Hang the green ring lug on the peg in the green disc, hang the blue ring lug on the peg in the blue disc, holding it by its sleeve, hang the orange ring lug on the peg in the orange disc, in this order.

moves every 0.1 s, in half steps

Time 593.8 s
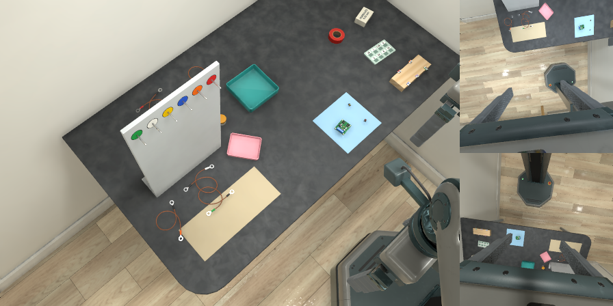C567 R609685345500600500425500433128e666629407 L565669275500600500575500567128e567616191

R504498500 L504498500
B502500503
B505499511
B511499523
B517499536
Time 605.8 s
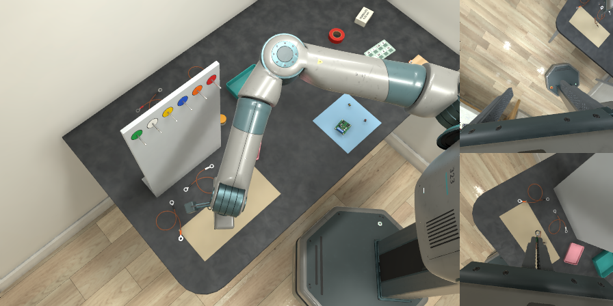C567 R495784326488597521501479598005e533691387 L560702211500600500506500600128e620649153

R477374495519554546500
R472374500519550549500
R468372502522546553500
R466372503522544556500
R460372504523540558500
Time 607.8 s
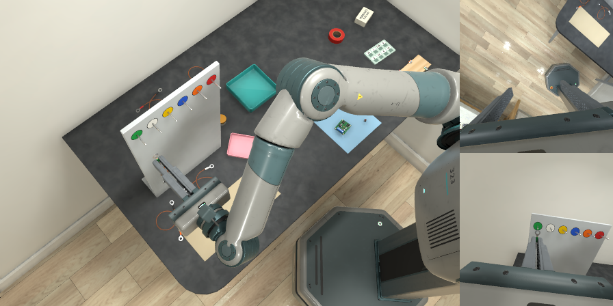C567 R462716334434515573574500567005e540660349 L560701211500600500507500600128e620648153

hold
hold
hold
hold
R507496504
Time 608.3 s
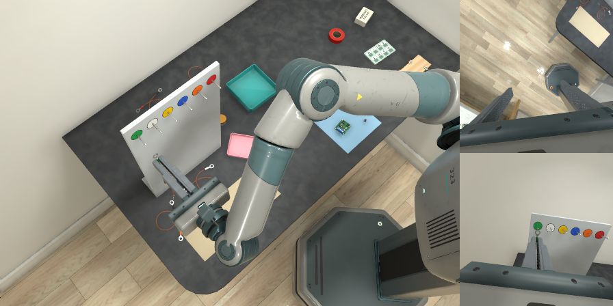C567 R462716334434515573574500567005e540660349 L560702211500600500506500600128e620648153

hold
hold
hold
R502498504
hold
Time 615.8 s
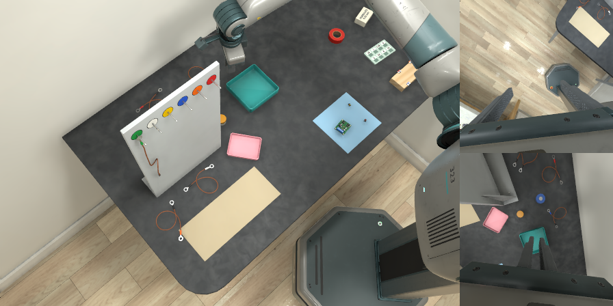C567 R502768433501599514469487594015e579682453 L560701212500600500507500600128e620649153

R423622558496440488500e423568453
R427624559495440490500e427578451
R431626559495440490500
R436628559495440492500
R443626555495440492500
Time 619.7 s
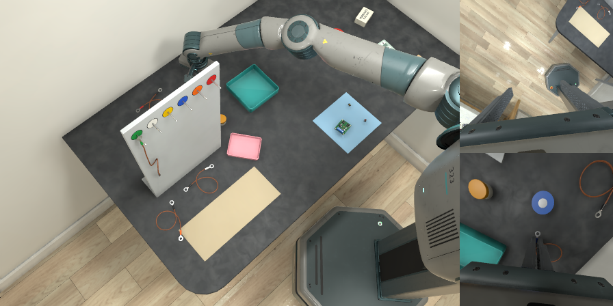C567 R480823452505599510411500545005e553723428 L560701212500600500506500600128e620649153

R503460499500502500500
R501428498499512502500
R502400497501522503500
R502374492501538505500
R503356488503548507500e519400535
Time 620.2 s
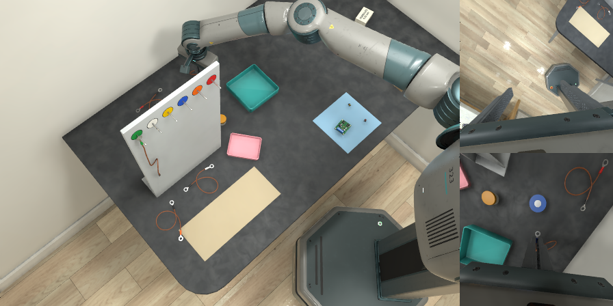C567 R479808451504599510417498556005e556713433 L560701212500600500506500600128e620649153

R508346484505556508500
R511342481505558508500
R520344479505558510500
R528344477505560510500
R537346473506560513500
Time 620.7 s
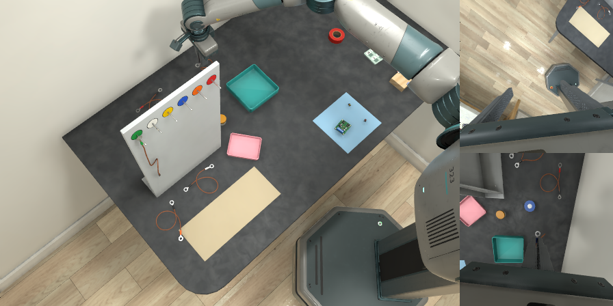C567 R482778447502599513444490582005e563693441 L560701212500600500506500600128e620649153

R548350471506560513500
R560358466505558515500e563416538
R572364459507558516500e570420538
R583374452506556518500e575428538
R593384444507556519500e577434535
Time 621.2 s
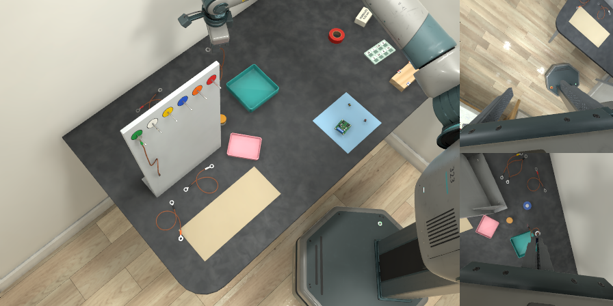C567 R493752440496598518480482596005e576677450 L560701212500600500506500600128e620649153

R598396435508556521500e576444532
R601408426509554524500
R600422413509554527500
R596434399508552529500
R587446387509550531500
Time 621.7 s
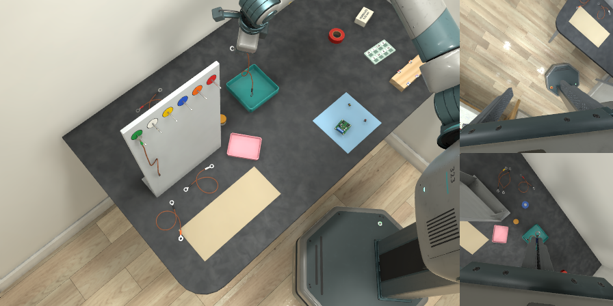C567 R512736425486595527519476595005e590667455 L560701212500600500506500600128e620649153

R576454375510548534500
R560462366510544537500e461438448
R544468358511542540500e436428424
R523470355514538543500e412420395
R504472350514536546500e391420368
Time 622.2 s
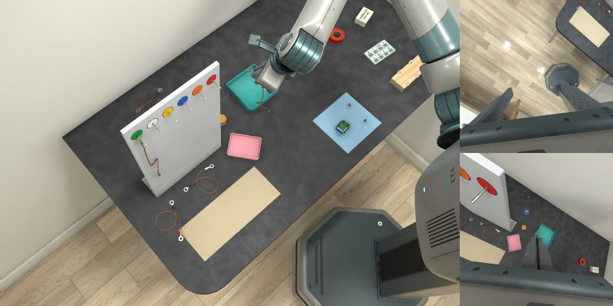C567 R521729399472587540551478583005e584656446 L560701212500600500506500600128e620649153

R485472351516532547500e381424341
R468472352517528550500e377432320
R452470356520522552500e384444306
R437466361522518553500e395460296
R422462371523512554500e411470289
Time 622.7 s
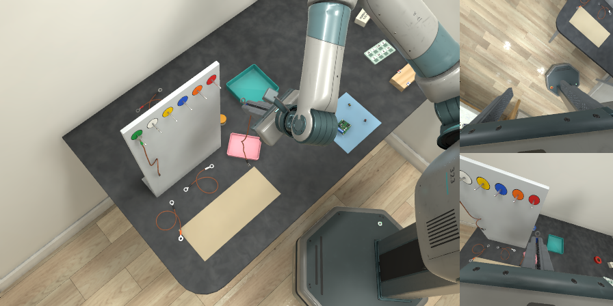C567 R513723371454568557570488571005e561643413 L560702211500600500507500600128e620649153

R411460381526508553500e436466281
R403460401531504554500e453474296
R403460425532502552500e465492319
R410464455530500546500
R423472484527498537500
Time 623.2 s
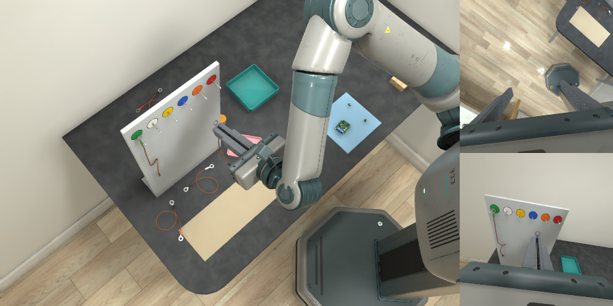C567 R494716355439538569575498567005e551639376 L560702211500600500507500600128e620649153

R444482503518498525500
R464490513511498513500
R481494512
hold
hold
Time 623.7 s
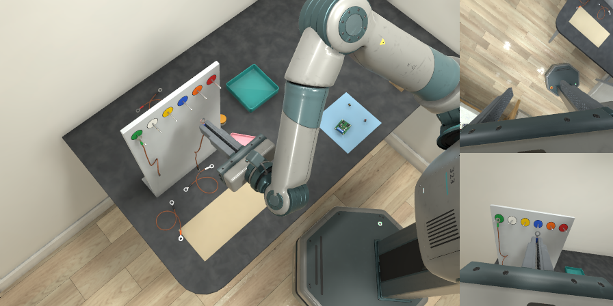C567 R488715356435528571574500567005e549641371 L560701212500600500507500600128e620649153

hold
hold
hold
hold
hold
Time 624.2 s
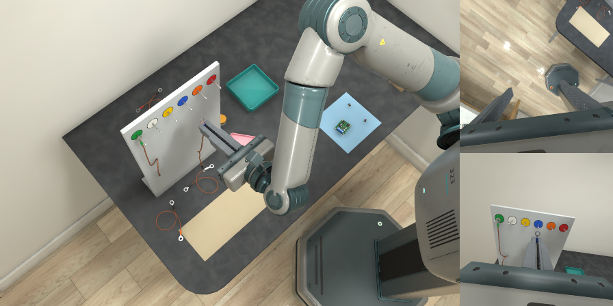C567 R488715356436528571574500567005e549641371 L560702211500600500506500600128e620649153

R502500504
R504500505
hold
hold
hold
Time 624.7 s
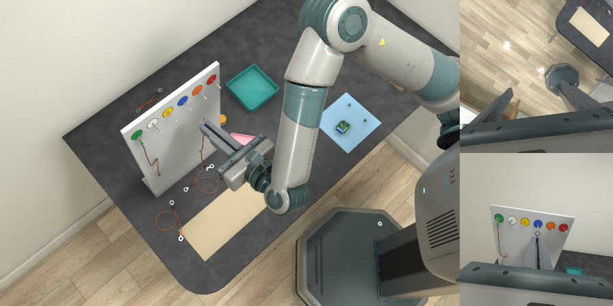C567 R488715356436528571574500567005e549641371 L560702211500600500506500600128e620649153

hold
hold
hold
hold
hold
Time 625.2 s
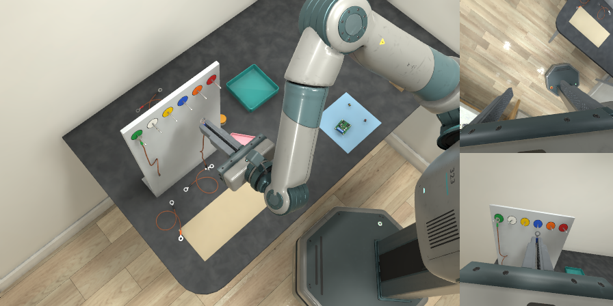C567 R488715356436528571574500567005e549641371 L560702211500600500506500600128e620649153

hold
hold
hold
hold
hold
R491500515
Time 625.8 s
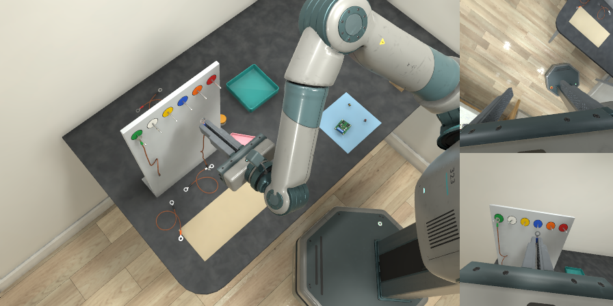C567 R488715356436528571574500567005e549641371 L560702211500600500506500600128e620649153

R478500529
R471502536
R471502536
R477502530
R484502523
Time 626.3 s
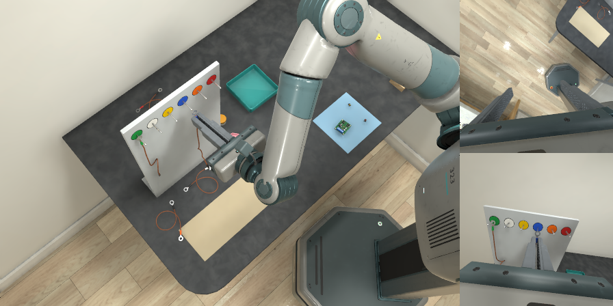C567 R483716362436529571574500567005e549642376 L560701212500600500506500600128e620649153

R490500517
R491500515
R490500517
R488500521
R485500521e499502506
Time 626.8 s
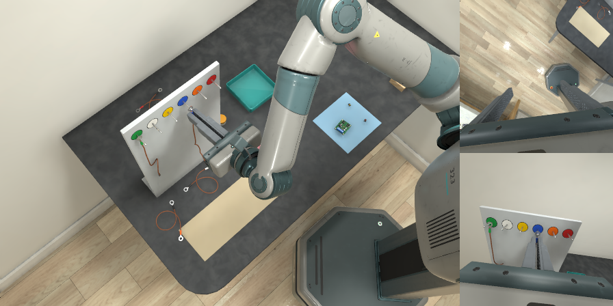C567 R480716365436528571574500567005e549643378 L560702211500600500506500600128e620649153

R484502523
R486502519
R491502515
hold
R499500506
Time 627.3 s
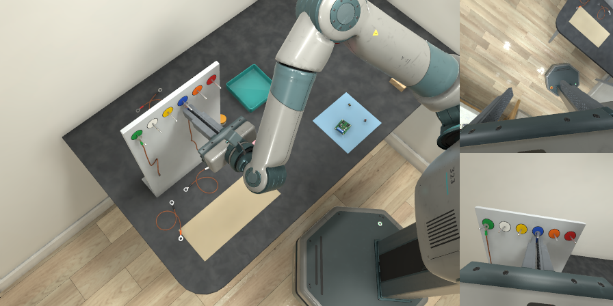C567 R477717367436528571574500567005e549643380 L560702211500600500506500600128e620649153

hold
hold
hold
hold
hold
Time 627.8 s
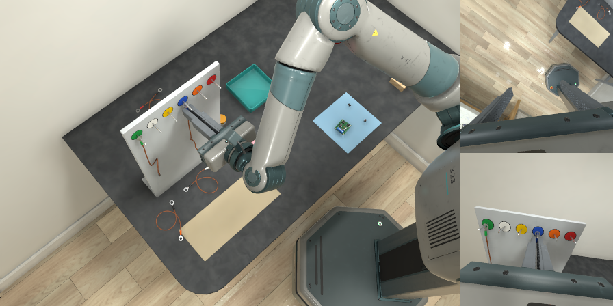C567 R477717368436528571574500567005e549644380 L560702211500600500506500600128e620649153

hold
hold
hold
hold
hold
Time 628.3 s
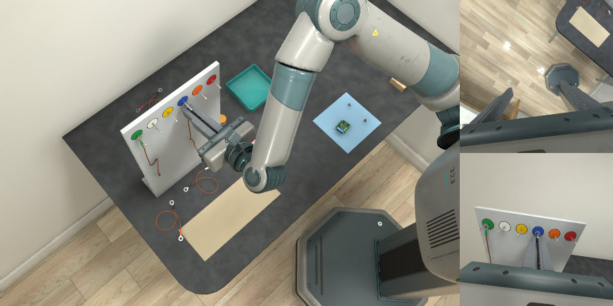C567 R477717368436528571574500567005e549644380 L560702211500600500506500600128e620649153

hold
hold
hold
hold
hold
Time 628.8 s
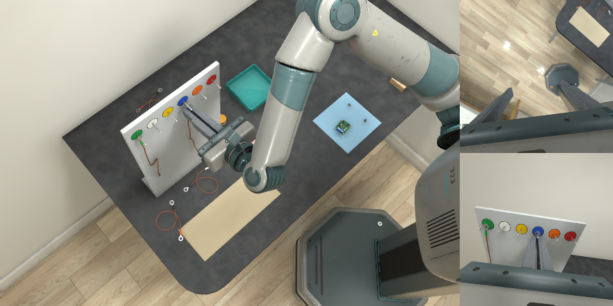C567 R477717368436528571574500567005e549644380 L560702211500600500506500600128e620649153

hold
hold
hold
hold
hold
R503498502500500500522
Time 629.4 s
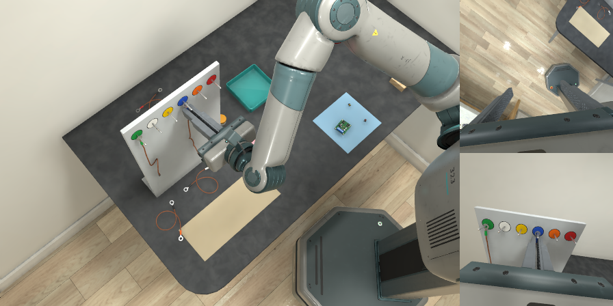C567 R477717368436528571574500567005e549643380 L560702211500600500506500600128e620649153

hold
hold
hold
hold
hold
hold
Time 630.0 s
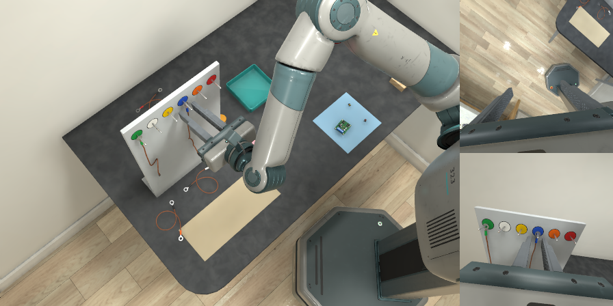C567 R477717368436528571574500567027e549643380 L560702211500600500506500600128e620649153

R509496496
R518492485
R534484467
R547482449
R540510433503498488500
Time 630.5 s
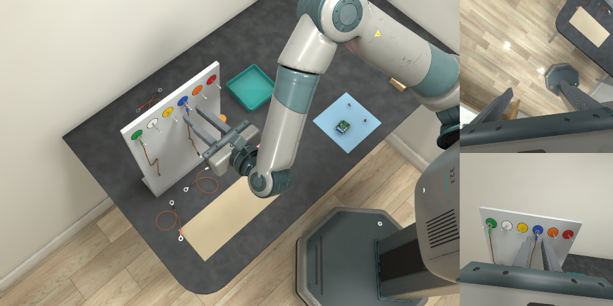C567 R481715364435528571574500567027e549642377 L560702212500600500506500600128e620649153

R522550425507494474500e480526436
R495590427511486455500e467548438
R476614432514480443488e462560447
R466624440514474434500
R462626447514470431500
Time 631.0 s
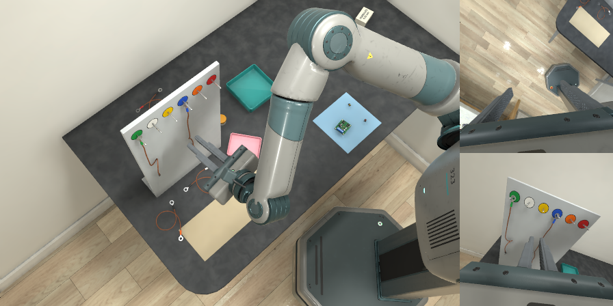C567 R481730350439541568565476572015e544649367 L560702211500600500506500600128e620648153

R465622450514466431500
R465618450514462431500e465582493
R468614453513460433500e463592503
R469612455510458434500
R471608459509454435500
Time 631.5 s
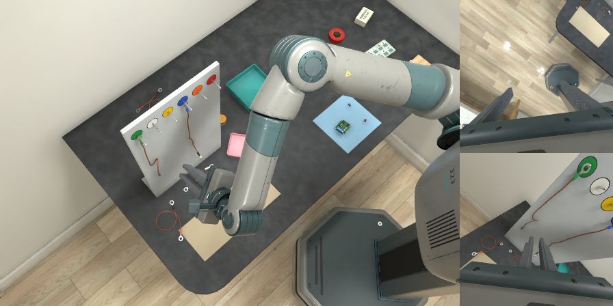C567 R473753340448561560529446579015e537665365 L560702211500600500506500600128e620648153

R474606461508452437500
R480600460507448439500
R485598458504446439500
R490594459503444441500
R496592460501444444500
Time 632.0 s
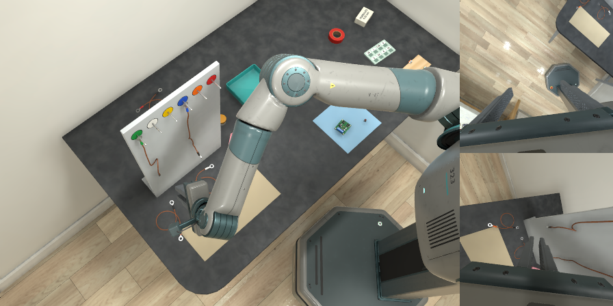C567 R469773332460578548478441578015e533678365 L560702211500600500506500600128e620649153

R501588461500442446500
R504584458497440447500
R503580460495436450500
R500578462494436452500
R496574467492434455500
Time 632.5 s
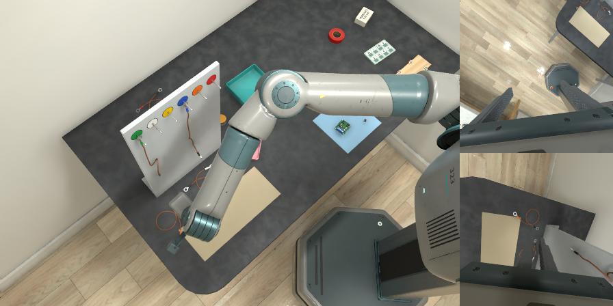C567 R469789324473590534432458560015e531691364 L560702211500600500506500600128e620648153

R493572470491434457500
R491568473487432459500
R489566475486430461500
R492564479484430465500
R494564482483430466500
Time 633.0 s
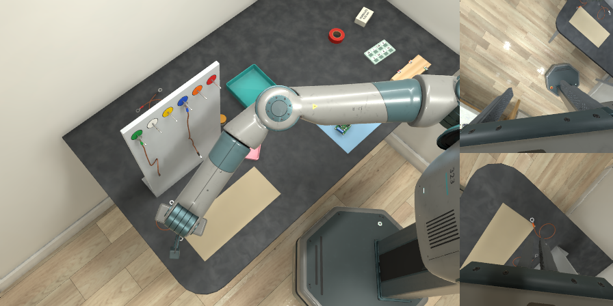C567 R467803318488598519404484525015e531706362 L560702211500600500506500600128e620648153

R495562485483436471500
R497560489484446476500
R499550495488462486500
R501536498
R501520498
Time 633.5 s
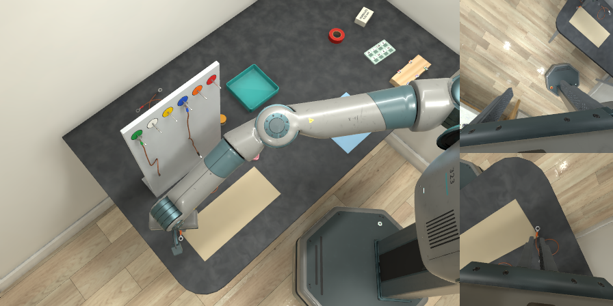C567 R466814316500600507400500493015e533718358 L560702211500600500506500600128e620649153

hold
R502502501
hold
hold
hold
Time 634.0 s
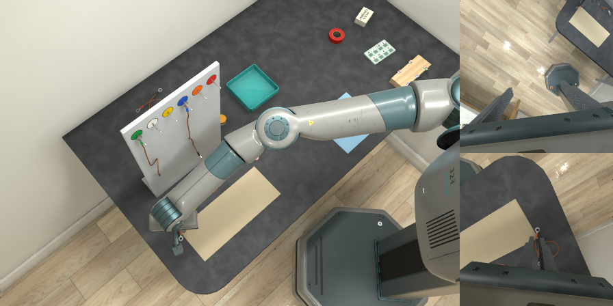C567 R465816316499600507400500491015e533720357 L560702211500600500507500600128e620648153

R502510504
R504522505500502500500
R504532505
R503534502
R503528502
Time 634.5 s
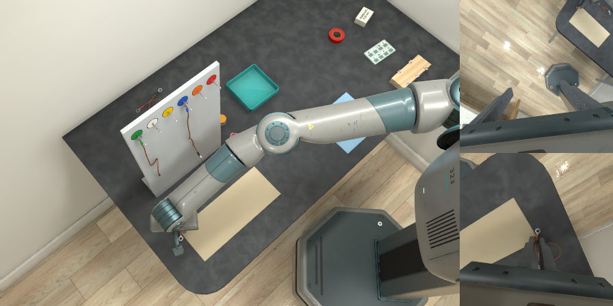C567 R465820316500600507400500492015e534723355 L560702211500600500506500600128e620648153

R503522502
hold
R503506502
hold
R503498502500500500485
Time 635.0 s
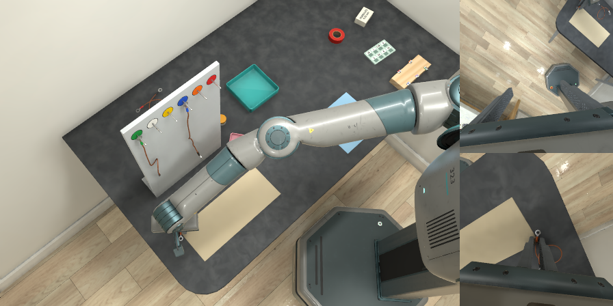C567 R466823316500600507400500492013e534725354 L560701211500600500507500600128e620648153

hold
hold
hold
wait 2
R503482502
R503462502500502500500
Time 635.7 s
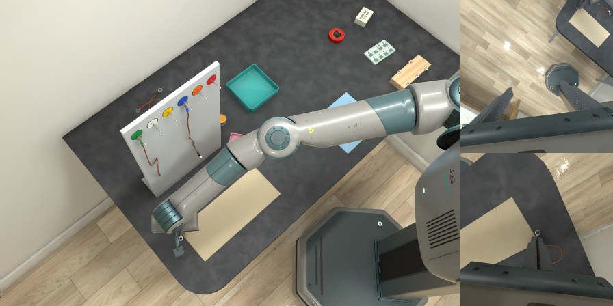C567 R466823316500600507400500492005e534725354 L560702211500600500506500600128e620648153

R502430504501514503500
R504408505503530507500
R508392507504550509500
R511386509506566513500
R514386511505574515500
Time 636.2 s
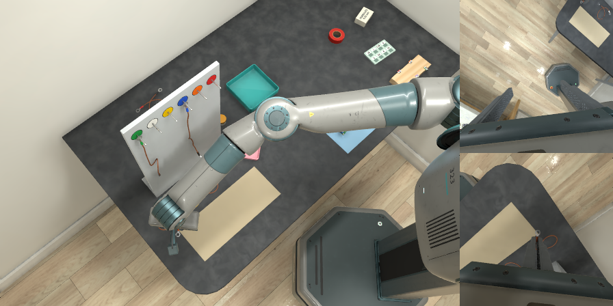C567 R466807317497600509401495513005e531712361 L560702211500600500506500600128e620649153

R517386515506578518500e494402529 Le496502500
R521388520506580520500
R523388523505580522500
R528390527506580525500
R532392531505580526500
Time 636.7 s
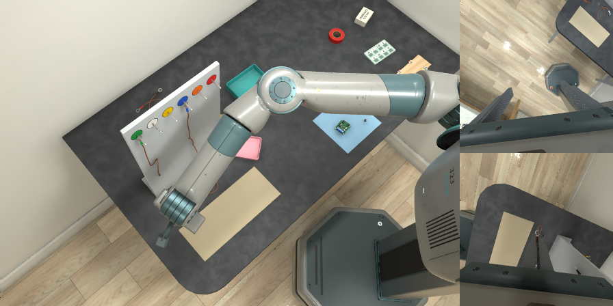C567 R469786320489598517422481560005e531692369 L560702211500600500506500600128e620649153

R537394532505578531500
R539394536505578534500
R542396539506576536500
R544398543504574540500
R546400544505572543500
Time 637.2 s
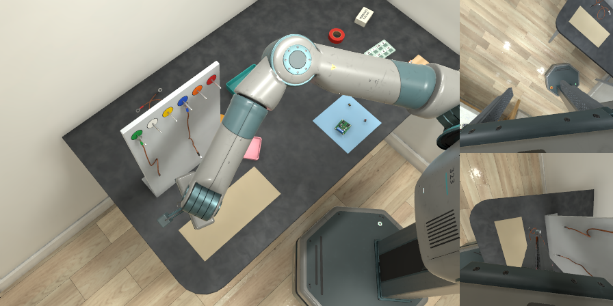C567 R476766326479594528467466588005e535673374 L560702211500600500506500600128e620649153

R548400548504570547500
R549402551505566550500e537404501
R548402552505564554500e540406496
R550404556505560557500e542408493
R549404558505556561500e542414488
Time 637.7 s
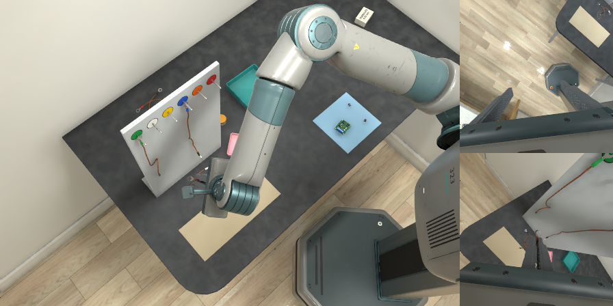C567 R485748335464583542519462591005e542654376 L560702211500600500506500600128e620649153

R549406562506552564500e544420482
R549406565508548568500
R547406568509542571500
R548406571511538574500
R542406577514530577500
